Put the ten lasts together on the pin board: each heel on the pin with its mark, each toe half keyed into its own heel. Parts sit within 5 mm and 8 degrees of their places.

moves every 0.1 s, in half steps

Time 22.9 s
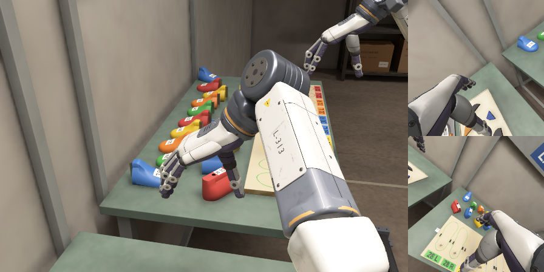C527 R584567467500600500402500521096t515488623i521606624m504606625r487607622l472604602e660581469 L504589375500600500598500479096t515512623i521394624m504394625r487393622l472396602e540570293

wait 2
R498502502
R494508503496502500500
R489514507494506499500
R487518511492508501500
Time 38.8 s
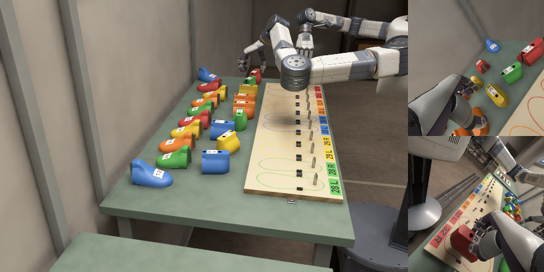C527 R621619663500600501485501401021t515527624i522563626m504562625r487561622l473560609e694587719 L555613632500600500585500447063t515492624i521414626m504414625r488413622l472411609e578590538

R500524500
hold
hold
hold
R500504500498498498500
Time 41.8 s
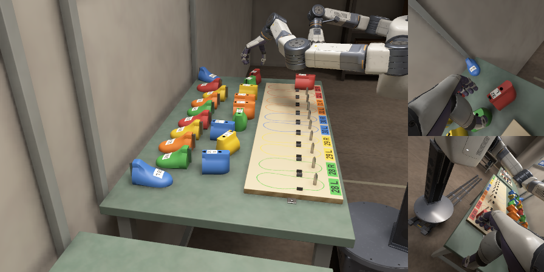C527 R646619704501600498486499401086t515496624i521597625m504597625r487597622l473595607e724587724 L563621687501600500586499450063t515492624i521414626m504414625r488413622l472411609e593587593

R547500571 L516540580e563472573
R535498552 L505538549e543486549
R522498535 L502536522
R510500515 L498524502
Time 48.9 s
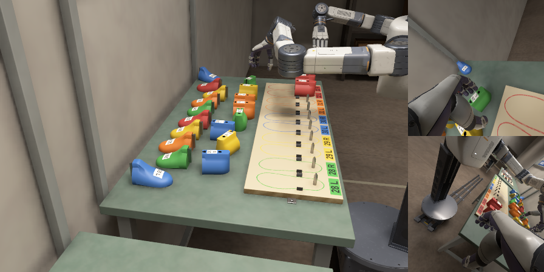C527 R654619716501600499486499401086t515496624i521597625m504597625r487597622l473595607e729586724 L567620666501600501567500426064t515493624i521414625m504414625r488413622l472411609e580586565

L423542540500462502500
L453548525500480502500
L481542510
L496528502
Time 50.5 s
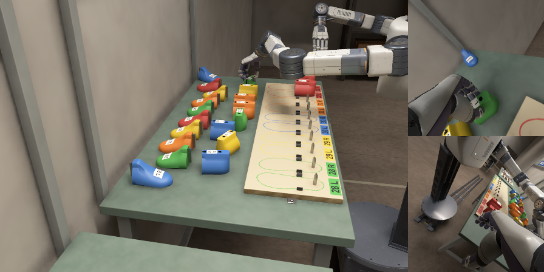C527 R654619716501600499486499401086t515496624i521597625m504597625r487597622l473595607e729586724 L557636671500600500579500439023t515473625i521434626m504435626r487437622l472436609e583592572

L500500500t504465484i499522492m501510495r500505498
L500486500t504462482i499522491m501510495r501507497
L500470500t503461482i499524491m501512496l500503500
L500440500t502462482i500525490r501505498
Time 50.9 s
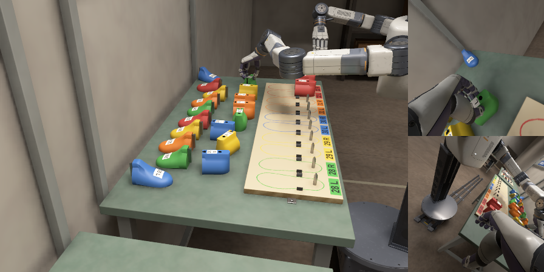C527 R654619716501600499486499401086t515496624i521597625m504597625r487597622l473595607e729586724 L556633671500600500579500439020t517471624i520435625m504437625r488439621l472439609e583591572

L502418500
L502402500t501463483i499525491
L500406500t501465485i497522492m500511496r500504498
Re500502500 L500426500t500468487i497520493m500510496e501458506
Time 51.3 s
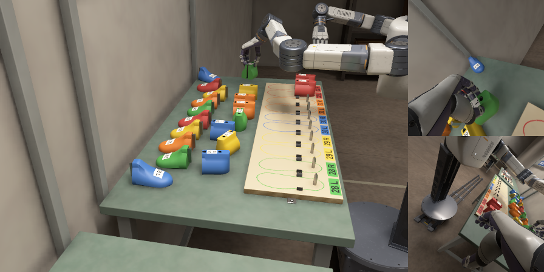C527 R654619716501600499486499401086t515496624i521597625m504597625r487597622l473595607e729586724 L557618671500600500579500439021t517472624i523436626m505437626r488438622l472441609e583583574

L500452500t500471489i497518494m500509497r500504499
L500478500t500474490i498517494m500508496r500503499
Lt499476492i499516495m500507497
Lt499478492
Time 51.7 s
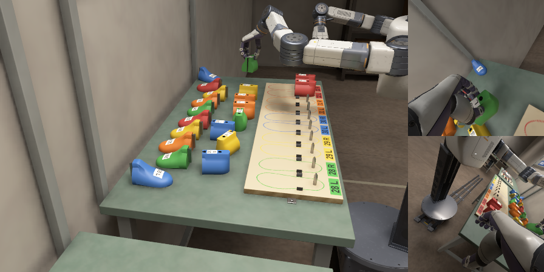C527 R654619716501600499486499401086t515496624i521597625m504597625r487597622l473595607e729586724 L557610671500600500579500439021t516472624i521435626m504437625r488438622l472441609e583579574

Lt499476492
Lt500475491
Lt501471489i499518494m500508497 B499503503
Lt501470488 B497510511
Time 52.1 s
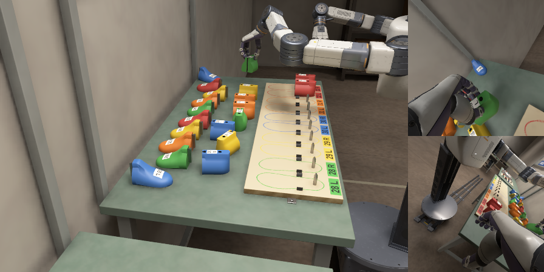C527 R654619716501600499486499401086t515496624i521597625m504597625r487597622l473595607e729586723 L557610671500600500579500439021t515473624i522436626m504437625r487438622l472441609e583579573

Lt501469488i498519493m500509496 B493521522
B488532534
B485542544
B485551553
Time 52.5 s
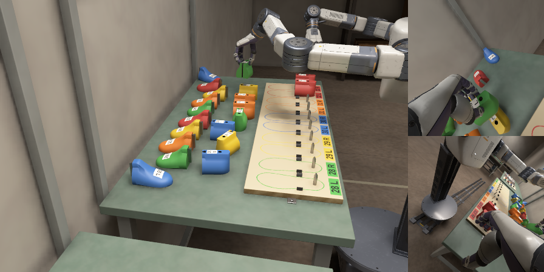C527 R639619698501600498495498400086t515496624i521597625m504597625r487597622l473595607e713586712 L546610644500600500584500446021t515472624i520436626m504437625r487438621l472441609e581579549

B486558559
B486563564
B488565565
B492566566
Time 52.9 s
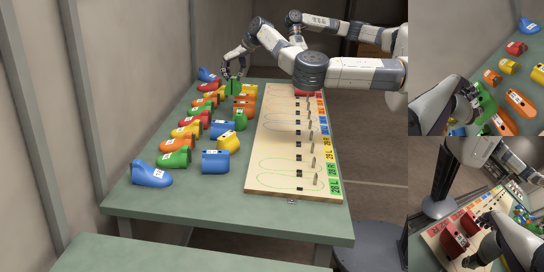C527 R614619663502600499511499401086t515496624i521597625m504597625r487597622l473595607e681586685 L531610595500600500592500460021t515472624i520436626m504437625r487438621l472441609e581579501

B496564563
B499559558
B501552551
B503543544
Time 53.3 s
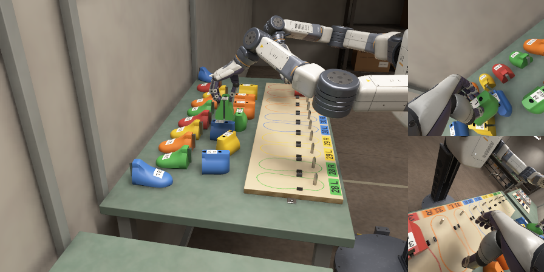C527 R586619614502600500531499405086t515496624i521597625m504597625r487597622l473595607e651586655 L519610531500600500598500479021t515472624i520436626m504437625r487438621l472441609e585579456

B503532534
B503522523
B502510510
hold
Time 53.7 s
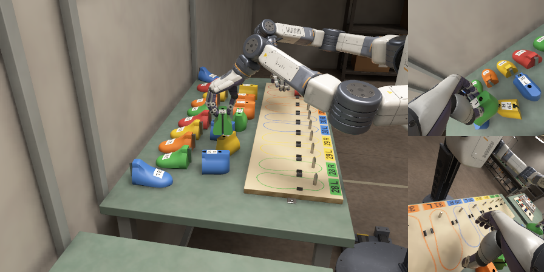C527 R577618596502600500538499407086t515496624i521597625m504597625r487597622l473595607e639586641 L516610508500600501599500487021t515472624i520436626m504437625r487438621l472441609e588579438

hold
hold
hold
hold
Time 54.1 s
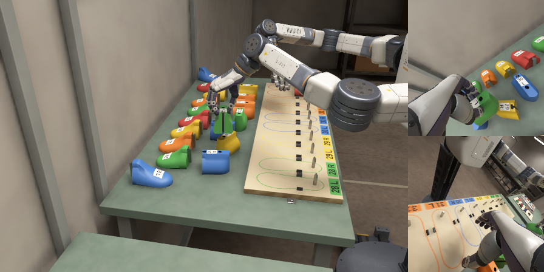C527 R578619597502600499537499407086t515496624i521597625m504597625r487597622l473595607e639586642 L516610510500600500599500486021t515472624i520436626m504437625r487438621l472441609e587579439

hold
hold
hold
hold
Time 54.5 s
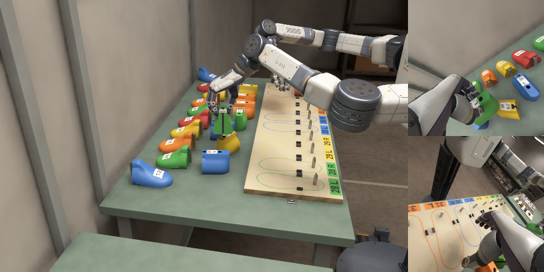C527 R578619597502600499537499407086t515496624i521597625m504597625r487597622l473595607e639586642 L516610510500600500599500486021t515472624i520436626m504437625r487438621l472441609e587579439

hold
L511498489500510500500
L526498479500522500500
L546498461500538500500
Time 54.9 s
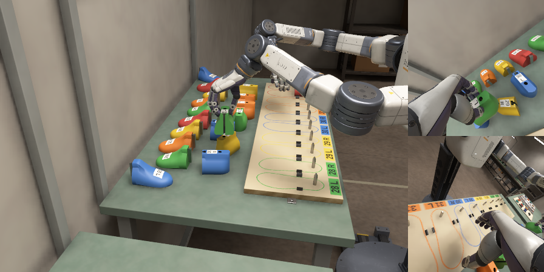C527 R577619597502600499537499407086t515496624i521597625m504597625r487597622l473595607e639586642 L519609508500600500598500479021t515472624i520436626m504437625r487438621l472441609e588580435

L564498447500554500500
L577498436500566500500
L584498431500572498500
L586498429500574498500
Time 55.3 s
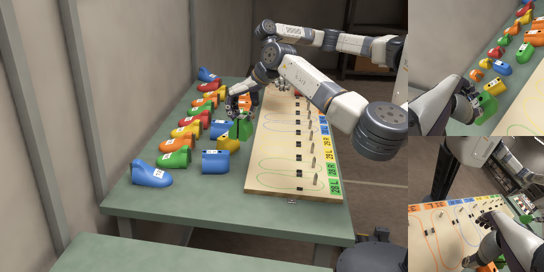C527 R578619597502600499537499407086t515496624i521597625m504597625r487597622l473595607e639586642 L534610496499600500580500440021t515472624i520436626m504437625r487438621l472441609e596585414

L586498429500576498500e554516409
L588500429500576498500
L586498429500576498500
L588500429500576498500t501470488m500508497
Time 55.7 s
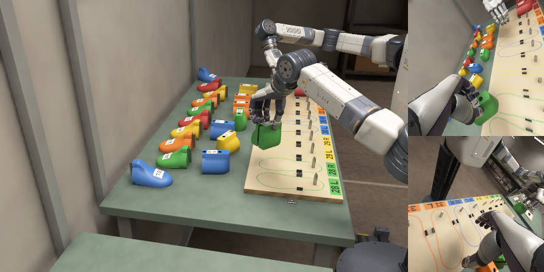C527 R578619597502600499537499407086t515496624i521597625m504597625r487597622l473595607e639586642 L552610482499600500539500408021t515472624i520436626m504437625r487438621l472441609e606588398

L586500431500576498500
L586506431500574498500
L584514431500572498500
L573530441500554498500
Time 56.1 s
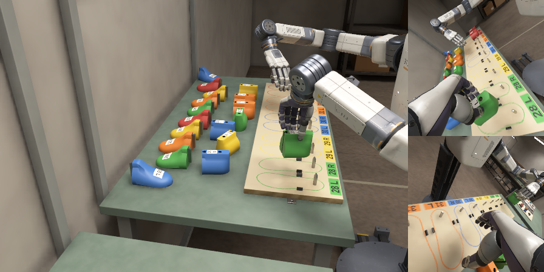C527 R578619597502600499537499407086t515496624i521597625m504597625r487597622l473595607e639586642 L569611468499600500489500401021t515472624i520436626m503437625r487438621l472441609e615592389

L557544454500534498500
L533546473498516498500
L511538491
L502522500
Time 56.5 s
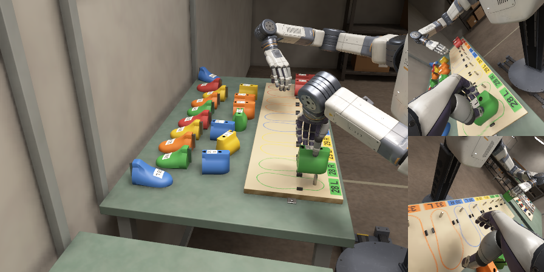C527 R578619597502600500537499407086t515496624i521597625m504597625r487597622l473595607e639586642 L577620462500600500473500404021t515472624i520436626m503437625r487438621l472441609e622595385

Lt500471489
hold
L500498500
hold
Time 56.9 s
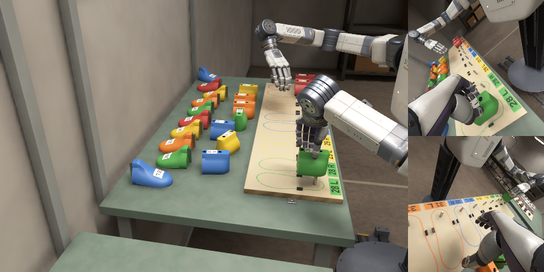C527 R578619597502600500537499407086t515496624i521597625m504597625r487597622l473595607e639586642 L577621462500600500473500404021t514472624i520436626m503437625r487438621l472441609e622595385

L498502500502502498500
L494506499504504496500t501472490i500518494
L494514499505506494500e496504504
L496524500e500504500
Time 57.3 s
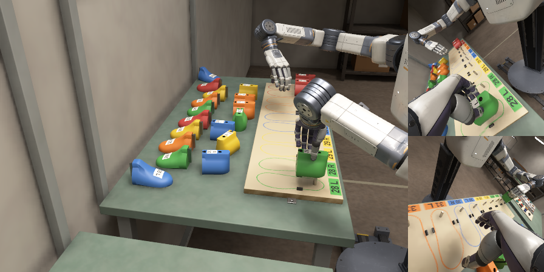C527 R578619597502600500537499407086t515496624i521597625m504597625r487597622l473595607e639586642 L577622462502600502471503404021t514472624i520436626m503437625r487438621l472441609e621596385

L500532498
L500538498
L500532500t501473490i500517494r500503499
L500522500
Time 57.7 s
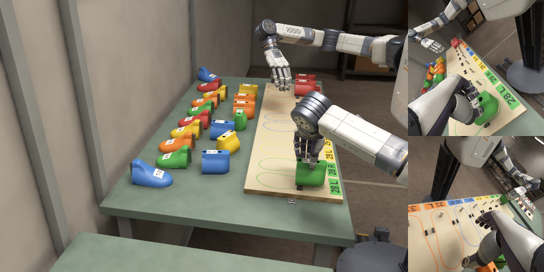C527 R578619597502600500537499407086t515496624i521597625m504597625r487597622l473595607e639586642 L576629461503600502470503405021t514473624i520436626m503437625r487438622l472441609e623598385

L500512502
hold
hold
L500498500
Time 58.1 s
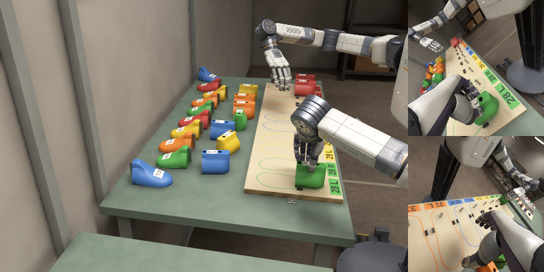C527 R578619597502600500537499407086t515496624i521597625m504597625r487597622l473595607e639586642 L577631462503600502470503405021t514473624i521436626m503437625r487437622l472441609e623599385

hold
Lt500479493i500513496m501506498r501502499
R500498500 Lt500493498i500505499m500502499r500501500
R498498500 L500494500t500501500i500499500m500499500r500499500l500499500
R488498497500502502500 L500480500t500503500i500497500m500497500r500497500l500496500
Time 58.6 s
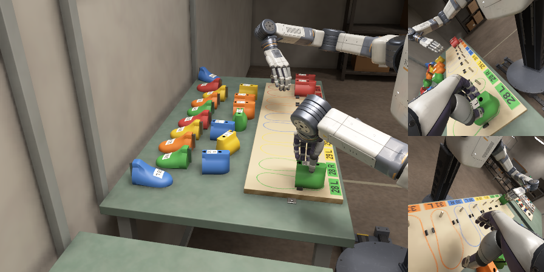C527 R577618597502600500537499407086t515496624i521597625m504597625r487597622l473595607e639586642 L577631462503600502470503405024t514474624i521435626m503436626r487437622l472441609e623599385

R473500491497506506500 L496464502t500504500i500495500m500495500r500495500l500494500
R449500485497512510500 L479452510500498502500t500514500i500483499m500485500r500489500l500480500
R428504480497518514500 L458450518500498504500t501518500i500480499m500480500r500483500l500476500
R410504474496520516500 L435462527501496508500t501513500l500480500
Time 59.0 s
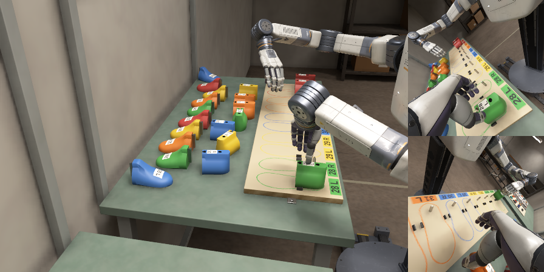C527 R568618594496600498530499405086t515496624i521597625m504597625r487597622l473595607e634587639 L572622463501600502471503404051t515487624i521420626m503421626r487425622l472421610e618596388

R401504471496522518500 L420478534503492512500i500494500r500488500l501490499e453490541
R401504469496522520500 L416492537502492516500e457494542
R401502469498524520500 L413496539502492518500e459496544
R401502469498524520500 L413498539502492518500l499496499e459496548
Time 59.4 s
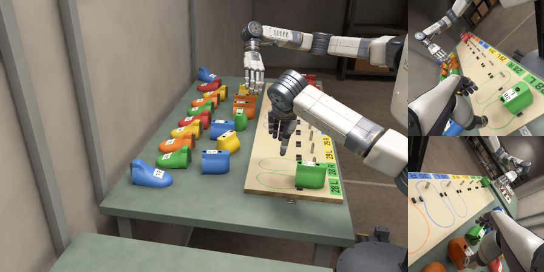C527 R547619587483599497515499401086t515496624i521597625m504597625r487597622l473595607e624588632 L555619470491600503476501403064t515493624i521413625m504414626r487413622l474415610e609595397

R399504469500524520500 L413500539502490516500l499496499e461494548
R399506469500522520500e456498461 L413502539502490516500l499496499
R401504469502522520500e458498459 L411502539502492518500l500499500
R401502469502524522500e456498457 L414502537500492518500
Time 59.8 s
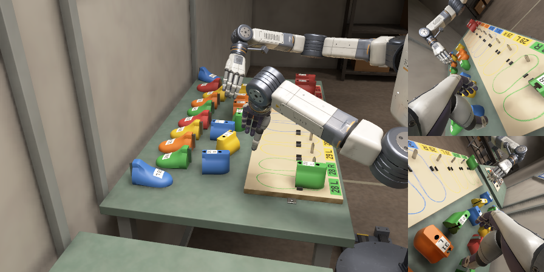C527 R526620581470595500499500400086t515496624i521597625m504597625r487597622l473595607e615588624 L536619478480598504482500402064t515493624i521413626m504413626r487413622l472410609e601594407

R401506467502524520500e457500451 L413504539500492518500l500501500
R401510467502522520500e454502445 L413510539500490518500
R403518469504522521500e456500443 L418520537500492516500
R412530473504518517500e454506437 L430534531501494512500
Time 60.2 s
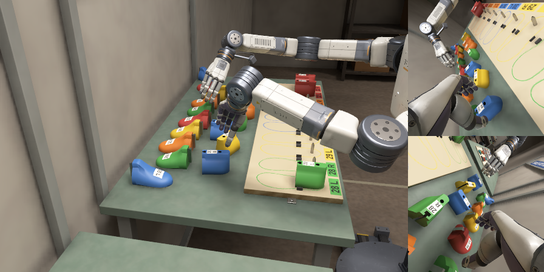C527 R508621575460591506485500401086t515496624i521597625m504597625r487597622l473595607e605588612 L520620485470595502487498401064t515493624i521413626m504413626r487413622l473411609e594592420

R428538478503512510500 L447542523
R457542485 L469544511500498504500
R483536494 L487534505
R498520502 L500518500
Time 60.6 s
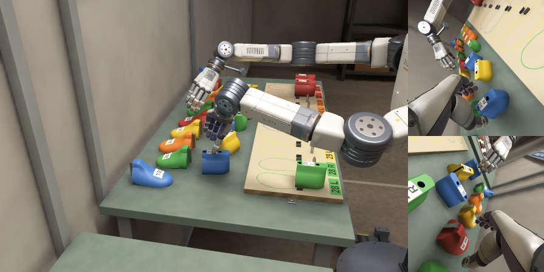C527 R496630571455589510477500403086t515496624i521597625m504597625r487597622l473595607e600591602 L510629488466594501490498401064t515493624i521413626m504413626r487413622l472411609e591595427

R502506500
hold
L500500500
hold
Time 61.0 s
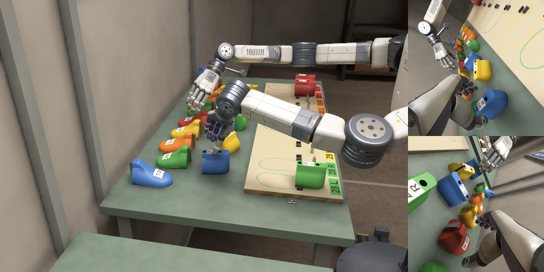C527 R496630571455588510477500403086t515496624i521597625m504597625r487597622l473595607e600591603 L511629488466594501490498401064t515493624i521413626m504413626r487413622l472411609e592595426

R500516502 L500506500t500488500i500511500m500512500r500511500l500512500
R502542502 L500516500
R502564502502500502500 L500524500502500500500t500489500i500511500m500511500r500511500l500510500
R500570500 L500528500t500491499i500504499m501503499l500503500
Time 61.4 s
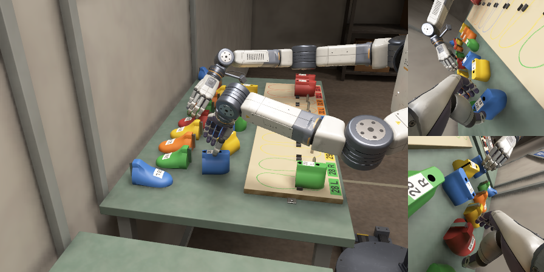C527 R496638571454588511477500403086t515496624i521597625m504597625r487597622l473595607e601595602 L511632488466594502490498401042t515482624i521424626m504425626r487424622l472423609e592597426

R500558500 L500524500t500499500i500503500m500502500
R500538500 L500516500t500491498i500507499m500504499
R500518500 Lt502479494i500514497m500508498
R500508500 Lt500502500i500499500m500499500
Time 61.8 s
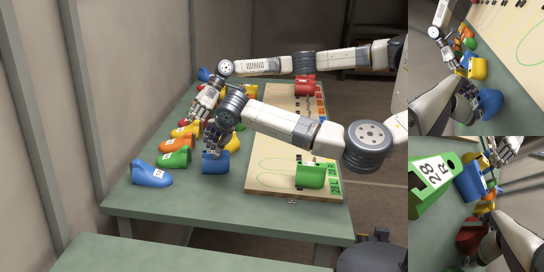C527 R496647571454588511478500403086t515496624i521597625m504597625r487597622l473595607e601599601 L511636488466594502490499401025t516471623i521432624m504430624r487426622l473425609e592599426

L500500500t499509502m500497501
Lt499511502i500494501m500496501
Lt500504501i500498500
Rt500507500i500492500m500494500r500494500l500493502 Lt500494500i500506500m500506500r500507500l500505500
